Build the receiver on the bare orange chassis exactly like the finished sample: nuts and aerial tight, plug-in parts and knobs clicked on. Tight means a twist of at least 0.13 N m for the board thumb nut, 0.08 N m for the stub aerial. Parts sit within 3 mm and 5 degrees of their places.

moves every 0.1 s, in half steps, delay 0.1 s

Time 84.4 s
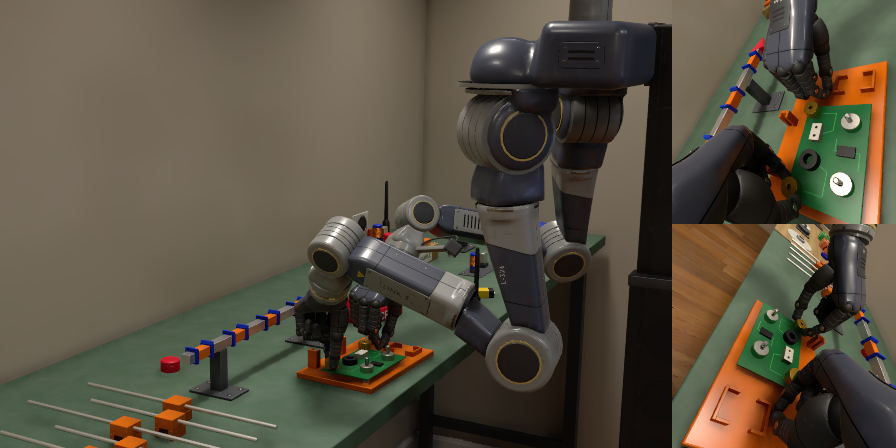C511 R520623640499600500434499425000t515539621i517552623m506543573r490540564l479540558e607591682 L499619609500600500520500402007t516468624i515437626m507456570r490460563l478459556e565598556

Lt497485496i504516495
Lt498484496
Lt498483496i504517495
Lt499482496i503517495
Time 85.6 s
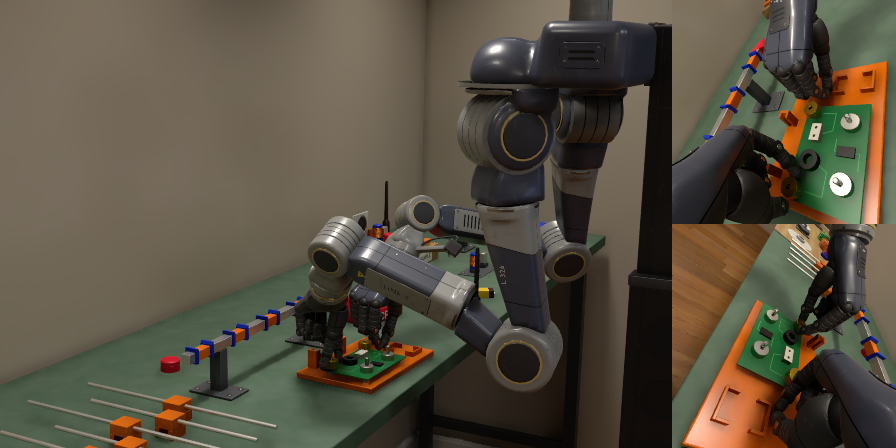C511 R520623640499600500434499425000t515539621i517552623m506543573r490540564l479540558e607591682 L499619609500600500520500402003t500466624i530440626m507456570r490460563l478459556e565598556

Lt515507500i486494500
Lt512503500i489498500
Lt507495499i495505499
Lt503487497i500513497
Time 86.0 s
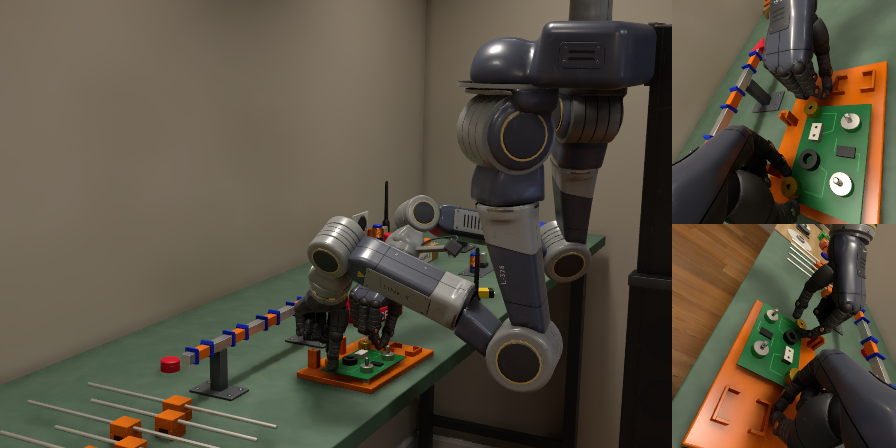C511 R520623640499600500434499425000t515539621i517552623m506543573r490540564l479540558e606591682 L499619609500600500520500402013t515473624i516433626m507456570r490460563l478459556e565598556

Lt501483496i502517496
Lt497486496i502516496
Lt497486496
Lt497485496i503516495
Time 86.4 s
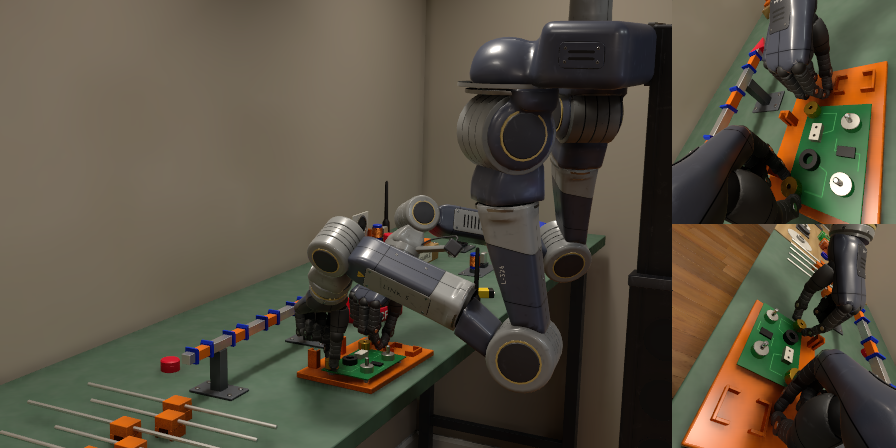C511 R520623640499600500434499425000t515539621i517552623m506543573r490540564l479540558e606591682 L499619609500600500520500402007t515469624i515437626m507456570r490460563l478459556e565598556

Li504516495
Lt498483496i505516495
Lt499483496i505517495
Lt500482496
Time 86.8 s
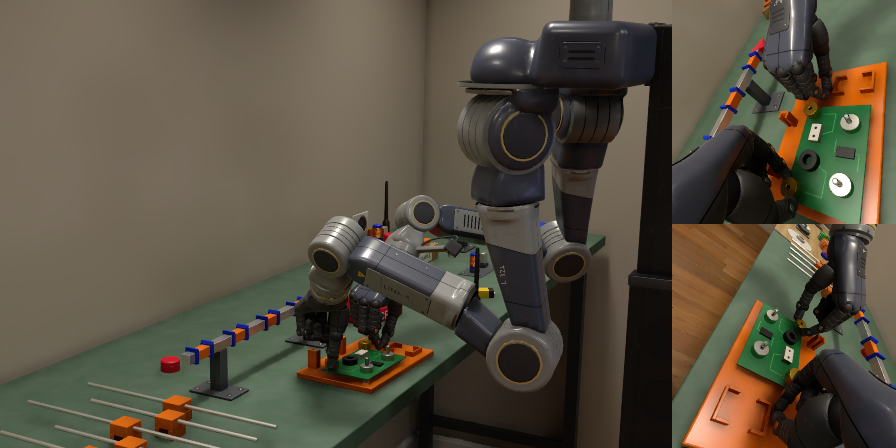C511 R520623640499600500434499425000t515539621i517552623m506543573r490540564l479540558e607591682 L499619609500600500520500402005t510467624i520438626m507456570r490460563l478459556e565598556

Li501517495
Lt503483497i498517495
Lt497499500i503502500
Lt495502500i503499499
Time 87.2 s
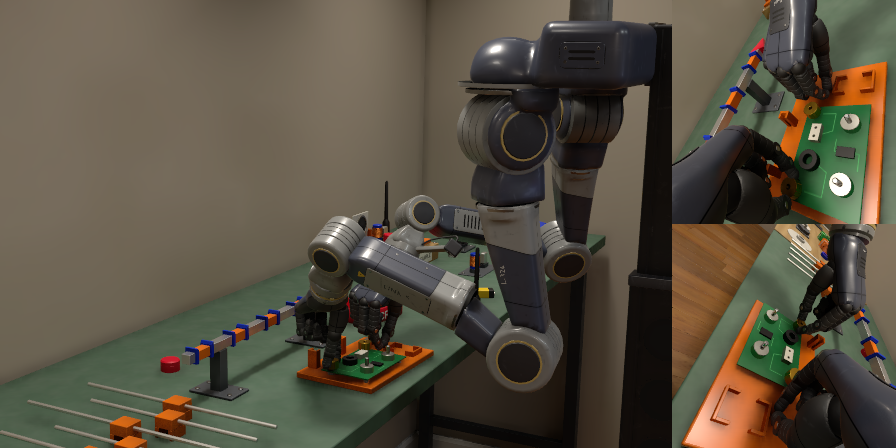C511 R520623640499600500434499425000t515539621i517552623m506543573r490540564l479540558e607591682 L499619609500600500520500402000t504463624i527442626m507456570r490460563l478459556e565598556

Lt496503500i504497499
Lt500505500i499495499
Lt507508500i493493500
Lt514508500i487493500
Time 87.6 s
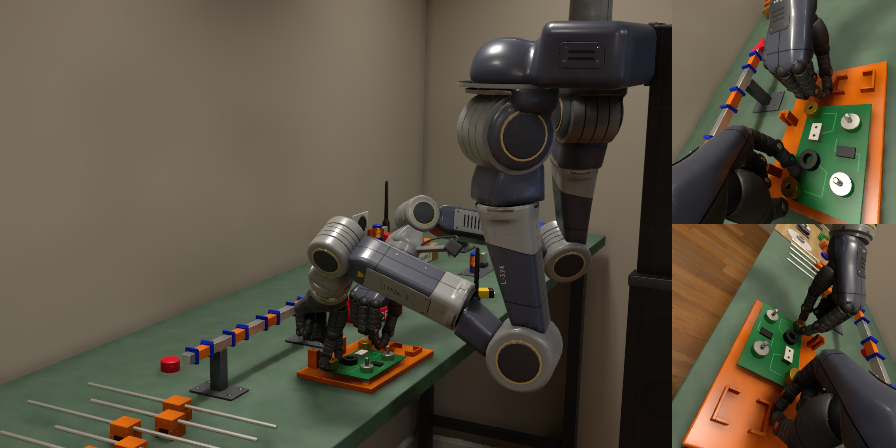C511 R520623640499600500434499425000t515539621i517552623m506543573r490540564l479540558e607591682 L499619609500600500520500402005t501467624i529438625m507456570r490460563l478459556e565598556

Lt514506500i487496501
Lt509499499i492502500
Lt504490498i498510498
Lt502484496i502517496
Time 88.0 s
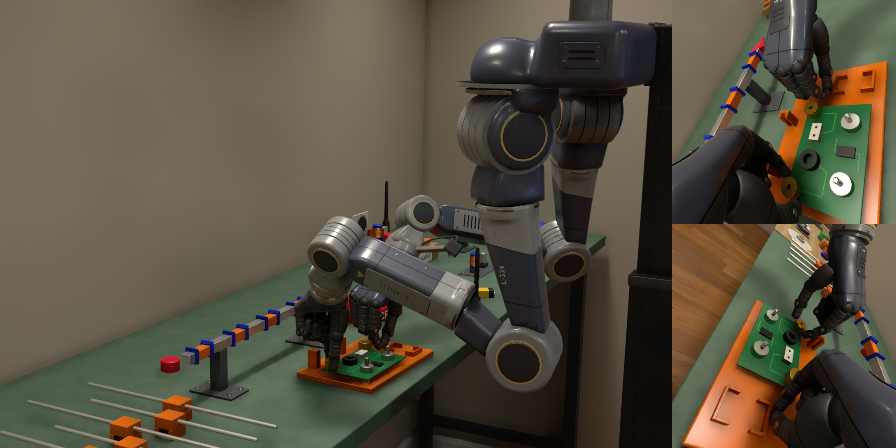C511 R520623640499600500434499425000t515539621i517552623m506543573r490540564l479540558e606591682 L499619609500600500520500402012t515472623i515434626m507456570r490460563l478459556e565598556

Lt498485497i503517496
hold
Lt497486496
Lt498485496i503516495
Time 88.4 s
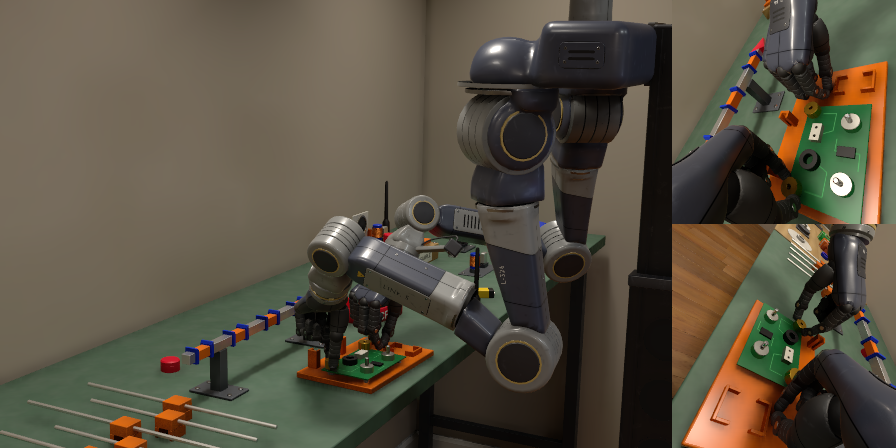C511 R520623640499600500434499425000t515539621i517552623m506543573r490540564l479540558e606591682 L499619609500600500520500402007t514469624i516437626m507456570r490460563l478459556e565598556

Lt498484496i504516495
Lt499483496
Lt500482496i504517494
hold
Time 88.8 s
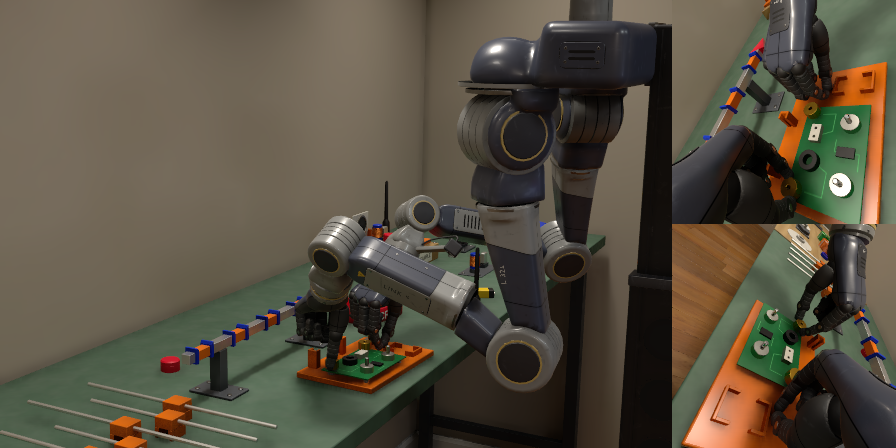C511 R520623640499600500434499425000t515539621i517552623m506543573r490540564l479540558e607591682 L499619609500600500520500402004t508467624i521438626m507456570r490460563l478459556e565598556

Lt502483497i500517495
Lt506488498i498513496
Lt503493500i499508498
Lt497500500i502501499
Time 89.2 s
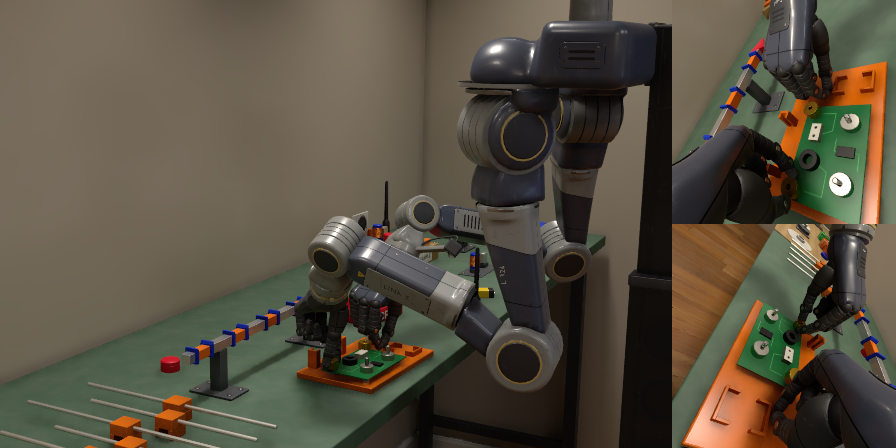C511 R520623640499600500434499425000t515539621i517552623m506543573r490540564l479540558e607591682 L499619609500600500520500402000t504463624i527441626m507456570r490460563l478459556e565598556

Lt495503500i504498500
Lt498505500i501496500
Lt504508500i495494500
Lt511508500i489493500
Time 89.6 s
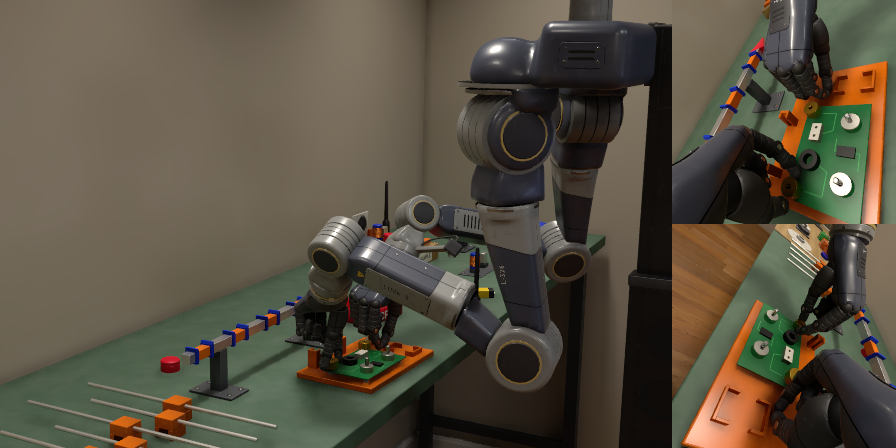C511 R520623640499600500434499425000t515539621i517552623m506543573r490540564l479540558e606591682 L499619609500600500520500402004t501467624i529439626m507456570r490460563l478459556e565598556

Lt513506500i487495500
Lt499499500i501501500
Lt502501500i497499499m500500503r500500502l500500501
Lt503501500i497499499m500500504l500500502
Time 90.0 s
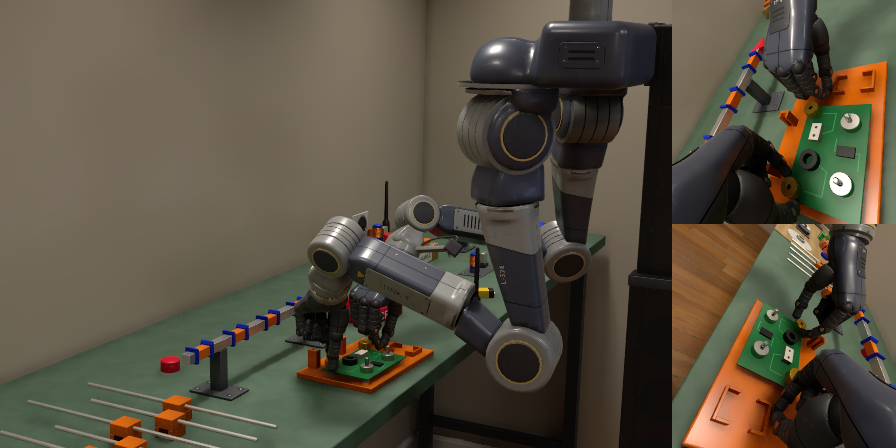C511 R520623640499600500434499425000t515539621i517552623m506543573r490540564l479540558e606591682 L499619609500600500520500402012t510472624i521434626m507456570r490460564l478459556e565598556

Lt506497500i493499500r500499502l501502503
Lt504494500i497502500
Lt501494500i499504500
Lt501500500i500506500l500500501
